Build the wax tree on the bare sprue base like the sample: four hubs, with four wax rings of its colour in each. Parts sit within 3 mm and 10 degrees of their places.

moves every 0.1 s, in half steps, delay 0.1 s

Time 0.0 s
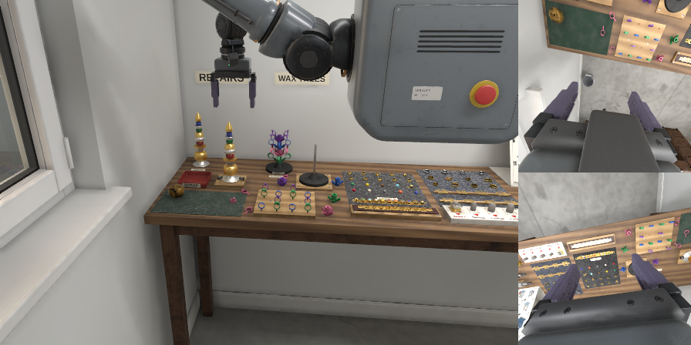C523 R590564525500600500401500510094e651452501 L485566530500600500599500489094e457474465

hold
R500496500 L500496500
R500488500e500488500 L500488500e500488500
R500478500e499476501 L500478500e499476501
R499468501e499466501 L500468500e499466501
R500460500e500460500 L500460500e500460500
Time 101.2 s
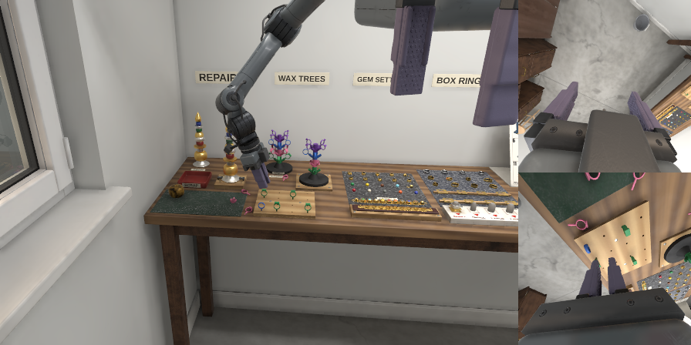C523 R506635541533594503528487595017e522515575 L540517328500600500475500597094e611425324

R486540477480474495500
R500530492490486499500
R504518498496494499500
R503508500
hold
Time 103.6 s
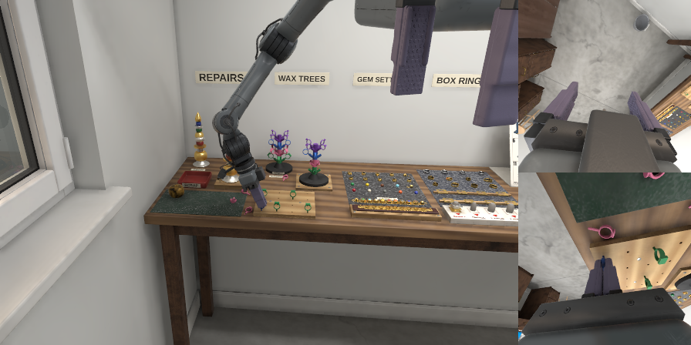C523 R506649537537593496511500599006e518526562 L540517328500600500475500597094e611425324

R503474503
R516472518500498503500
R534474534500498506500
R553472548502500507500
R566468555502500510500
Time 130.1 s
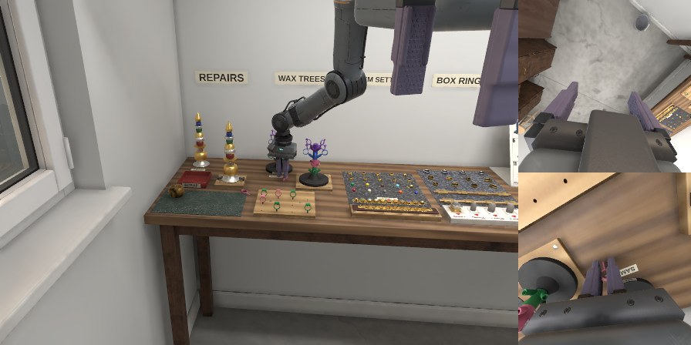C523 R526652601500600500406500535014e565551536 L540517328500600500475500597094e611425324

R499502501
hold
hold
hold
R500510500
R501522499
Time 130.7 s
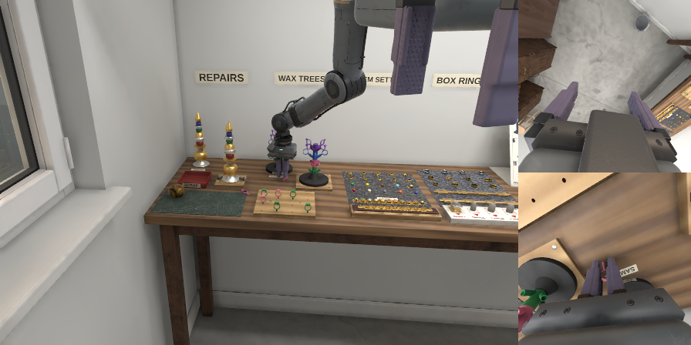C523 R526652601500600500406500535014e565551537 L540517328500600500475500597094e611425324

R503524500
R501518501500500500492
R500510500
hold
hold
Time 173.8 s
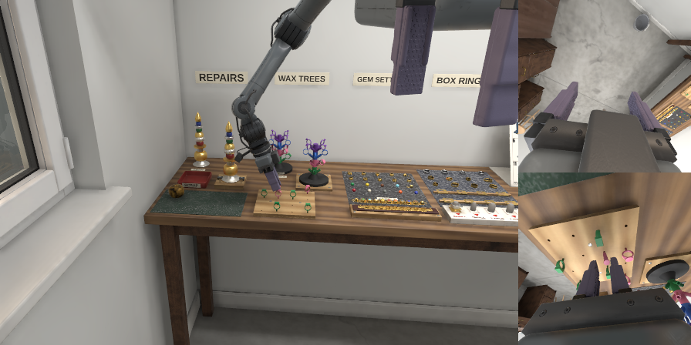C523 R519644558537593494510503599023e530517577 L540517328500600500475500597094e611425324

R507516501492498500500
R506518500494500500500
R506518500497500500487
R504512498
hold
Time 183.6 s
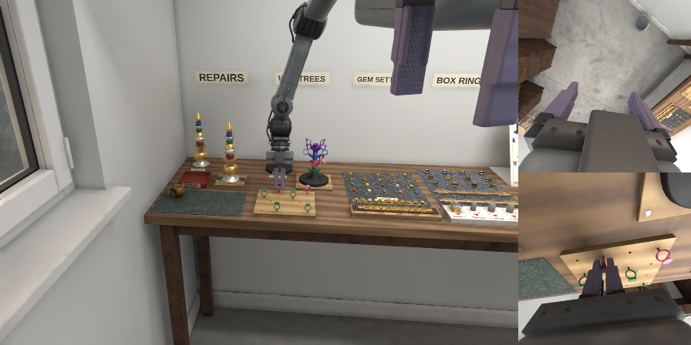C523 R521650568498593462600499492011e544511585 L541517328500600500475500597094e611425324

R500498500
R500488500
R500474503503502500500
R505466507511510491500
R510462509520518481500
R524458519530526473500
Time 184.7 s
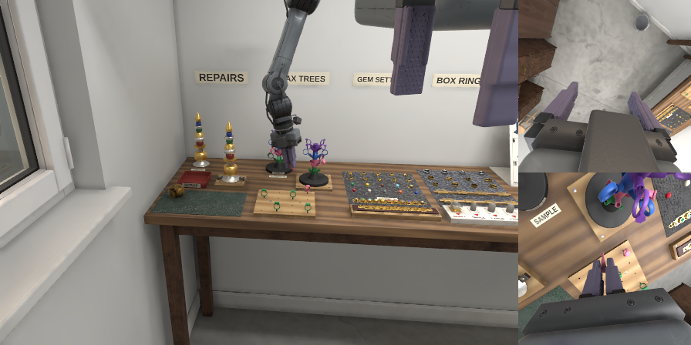C523 R533631579522598500586480453011e539492592 L540517328500600500475500597094e611425324

R543480533544530481500
R537500531540526485500
R534514525528520490500
R522518517515510495500
R515514511
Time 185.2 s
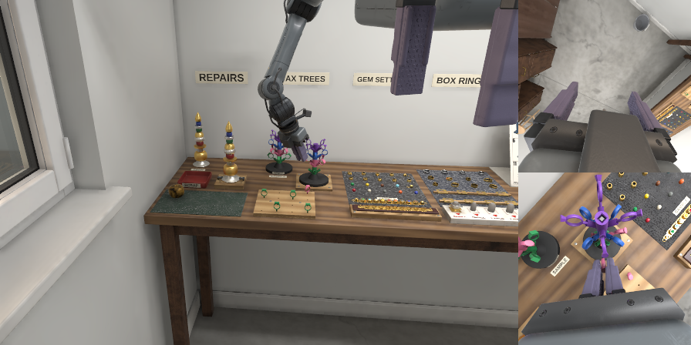C523 R544629587538589525569490428011e539498590 L540517328500600500475500597094e611425324

R506508503501502499500
R501502501
R500500500500500500500
hold
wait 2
R503504506497504500500
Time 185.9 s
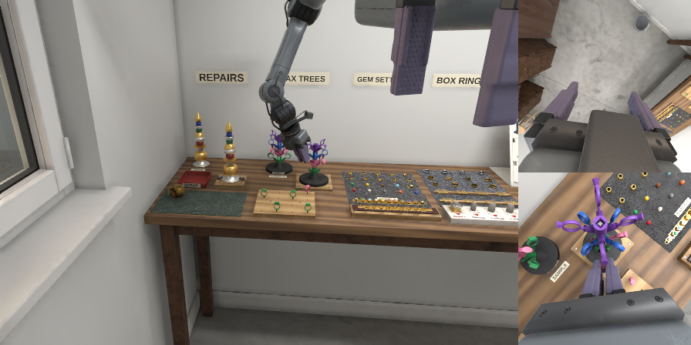C523 R545630588540588526568491427011e540500590 L541517328500600500475500597094e611425324

R505508510494510500500
R506506511496508502500
R506506505
R507506504
R506508503
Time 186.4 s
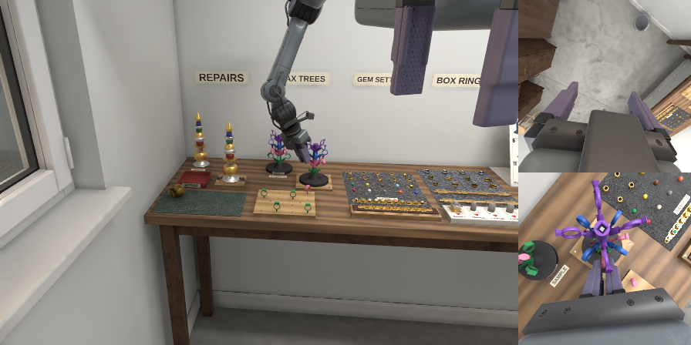C523 R546632590540589521565489425011e541500590 L540517329500600500475500597094e611425324

R506508505
R507508507500500500508
hold
hold
hold
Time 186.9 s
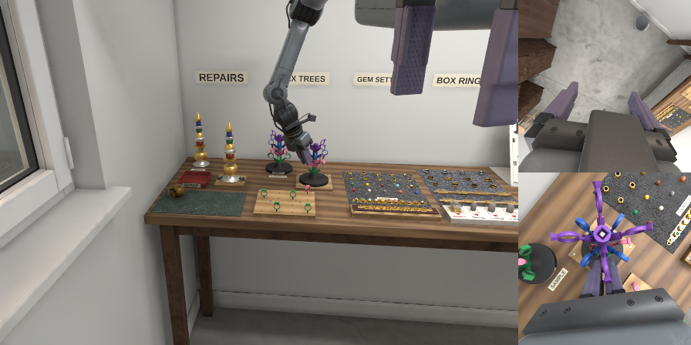C523 R548633591540589521565489425011e541501590 L541517328500600500475500597094e611425324

hold
hold
hold
hold
R487486488499500504500
R473476476493500510504
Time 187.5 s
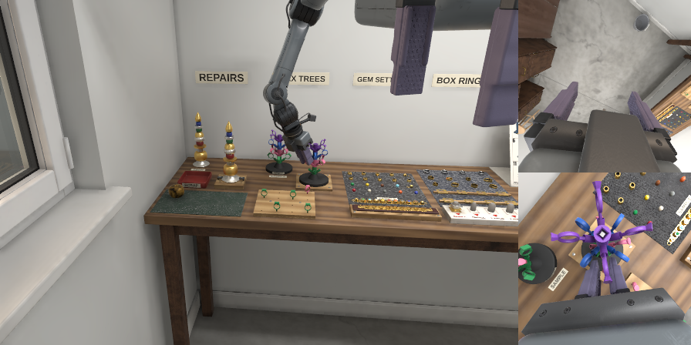C523 R548633590540589521565489425019e541501590 L541517328500600500475500597094e611425324

R473482462484502523500
R485496446478504536500
R509504425471504544500
R527508411468504547500
R533512428470506545500
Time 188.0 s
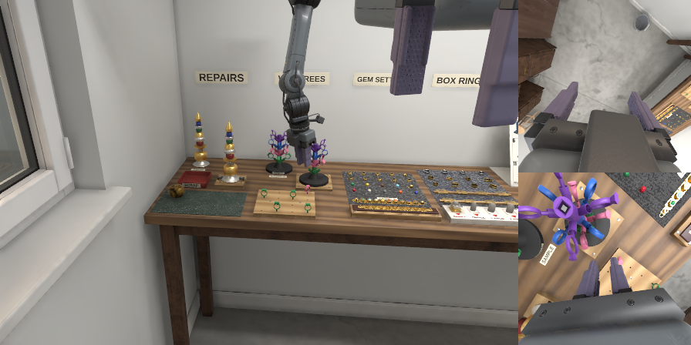C523 R545631576512599503565495425023e541489593 L540517328500600500475500597094e611425324

R528522455472506542500
R512538484472504540500
R496550502475504537500
R489544503483502528500
R493534499491500516500
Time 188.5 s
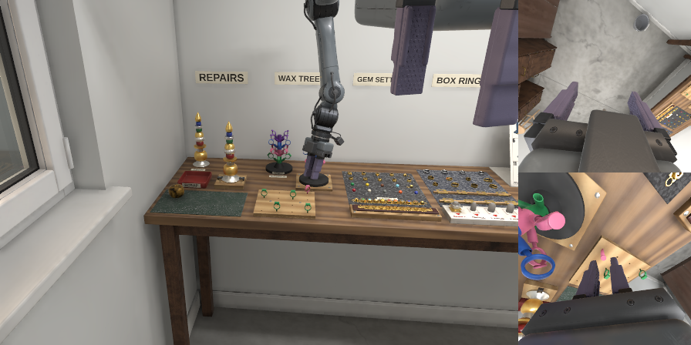C523 R548640568476595479563499422023e554498592 L541517328500600500475500597094e611425324

R493520499496500507500
R496508499
R497502500
hold
hold
hold
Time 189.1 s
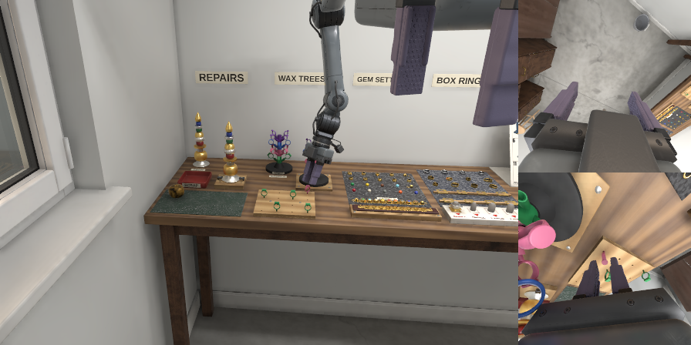C523 R547644568471593477563500422023e558504590 L540517328500600500475500597094e611425324

hold
R496514496499498501500
R493526493
R492528490499498501500
R494522495500498500487
R496512499
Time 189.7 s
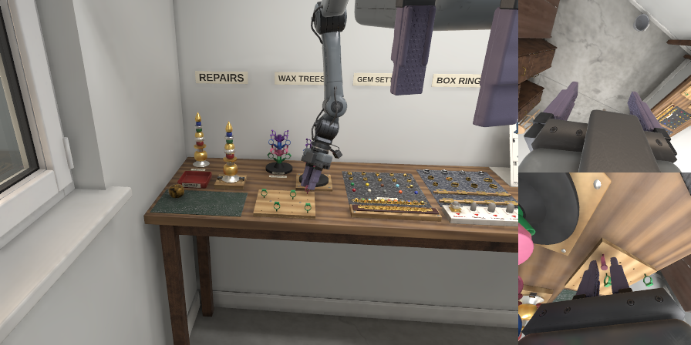C523 R545649566470592475564500423023e560508588 L540517328500600500475500597094e611425324

hold
hold
R501498499
R501486499
R501472499
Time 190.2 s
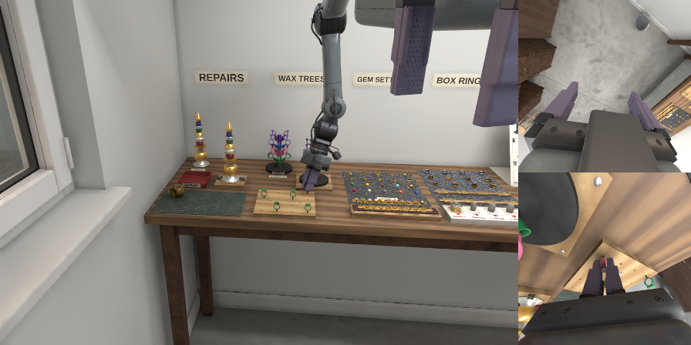C523 R545649566471592476564500423011e560509587 L541517328500600500475500597094e611425324

R503454497497506497500
R502438491495512493500
R497422494489524482500
R489414503484538472500
R479420527484544467500
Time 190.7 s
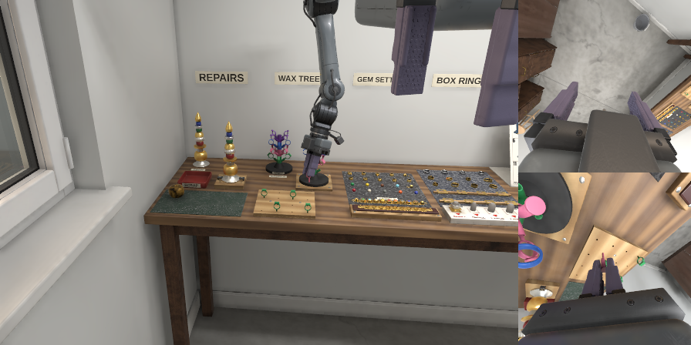C523 R545632565476594474552490415011e553496593 L541517328500600500475500597094e611425324

R473432548484546464500
R468446568487548464500
R469458582490548464500
R475470593491548462500
R481482599491548462500
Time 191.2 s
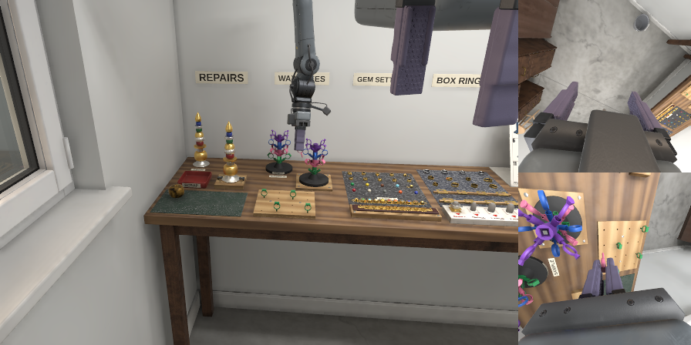C523 R538617582496595469503469405011e536475594 L540517328500600500475500597094e611425324

R491498600494548462500
R503512595498546460500
R518528581501546460500
R531542564502546462500
R541552529504542463500
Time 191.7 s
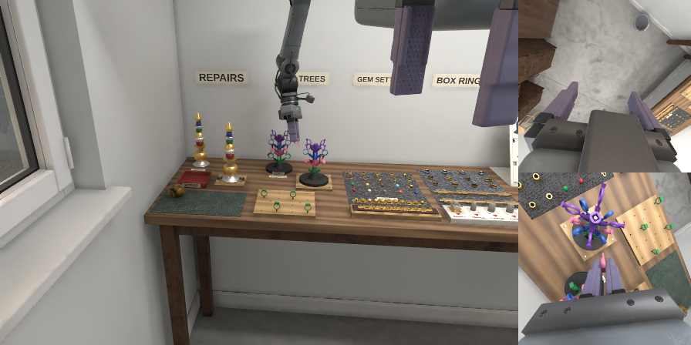C523 R538619607515592463451475417011e540483594 L540517329500600500475500597094e611425324

R542556498504536466500
R533546481503524476500
R523530480504512487500
R512514492503504494500
R504508496
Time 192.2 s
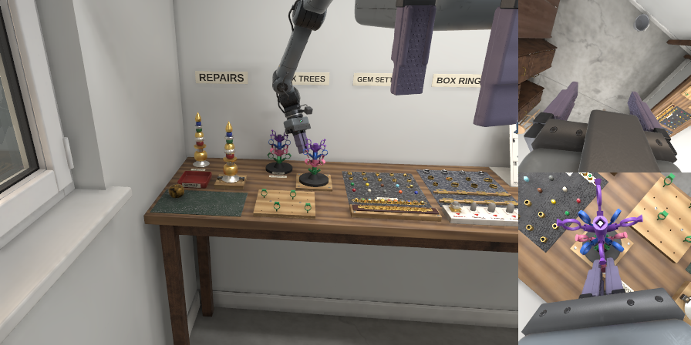C523 R547630607526588460427490432011e544504589 L541517328500600500475500597094e611425324

R501504496
hold
hold
hold
hold
R503502500500504503500
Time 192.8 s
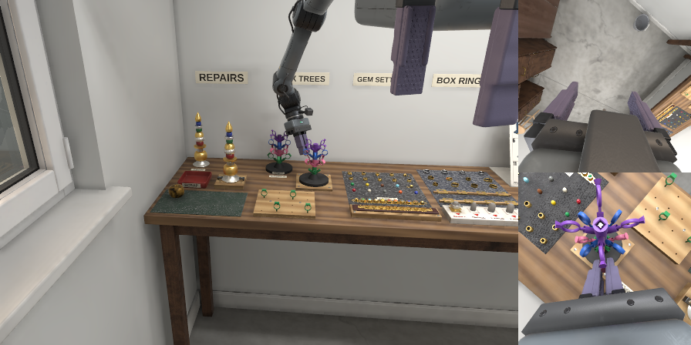C523 R547631606526588460428491432011e544505588 L540517328500600500475500597094e611425324

R506504500499508504500
R507504498
R503504494
R503506494501500501500
R505508494
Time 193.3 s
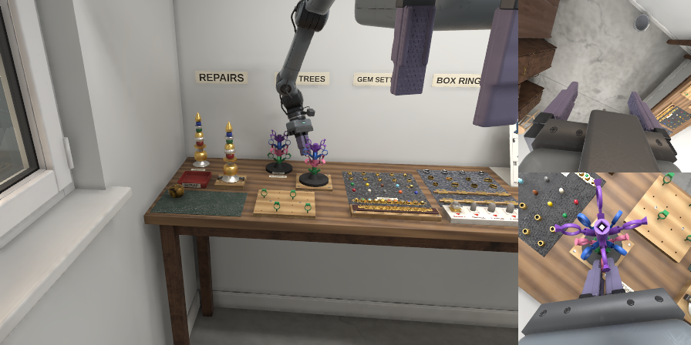C523 R548632605523588459425489434011e546505588 L540517328500600500475500597094e611425324

R505508494
R504506493500500500508
R504504496
hold
hold
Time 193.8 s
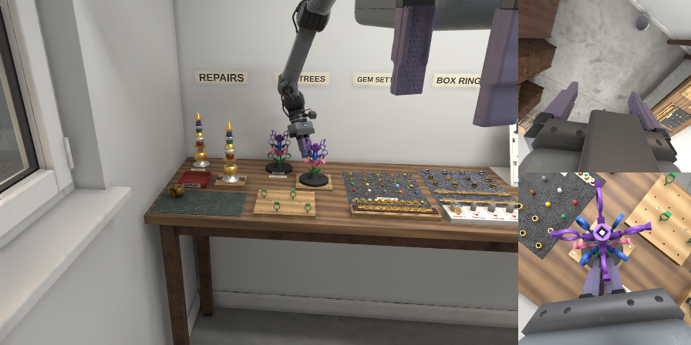C523 R550633604522589460425489434011e547506588 L540517328500600500475500597094e611425324

hold
hold
hold
hold
R489486512500498503500
R476472524503494508500e492460517
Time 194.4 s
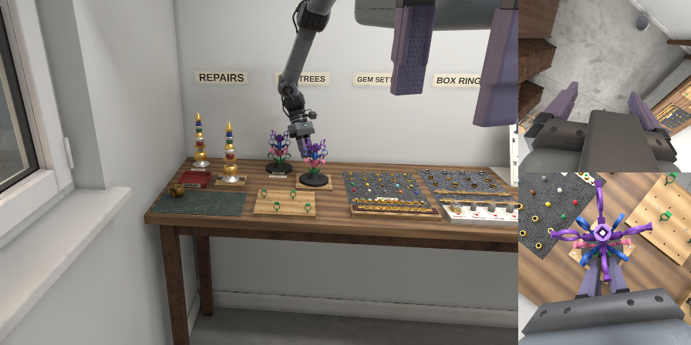C523 R550633604522589460425489434019e547506588 L540517328500600500475500597094e611425324

R457462523508486521500e493422529
R443460503514478532500
R436464469516474536500
R436472439516472539500
R451482420517474537500
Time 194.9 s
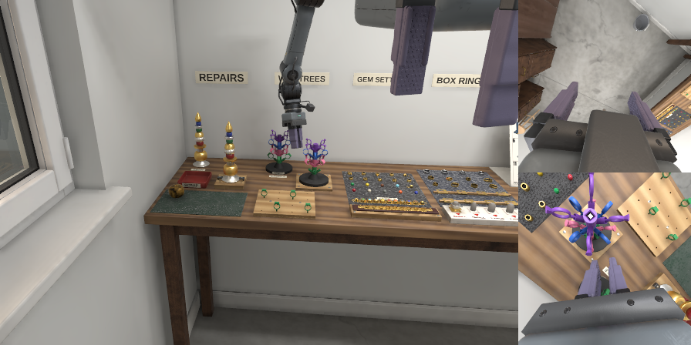C523 R538624605508595471440482422019e543486595 L540517329500600500475500597094e611425324

R469492409519476533500
R485506406518478527500
R495516407518480525500
R507526409517480523500
R511534413518480522500
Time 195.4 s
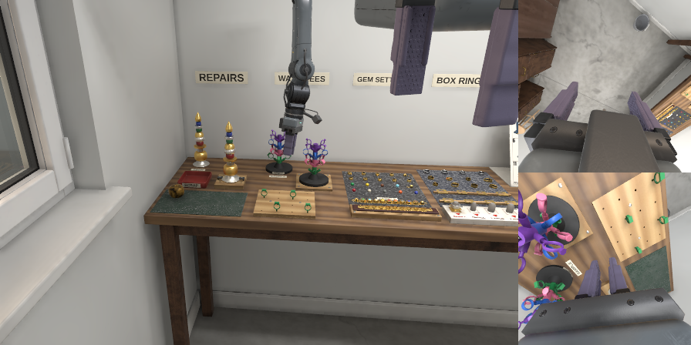C523 R530623581485598488465483408019e539479595 L540517328500600500475500597094e611425324

R517544418519482520500
R519550425518484519500e573588485
R517556440516484518500e572586477
R511556456515486513500e566584468
R506546476510490509500
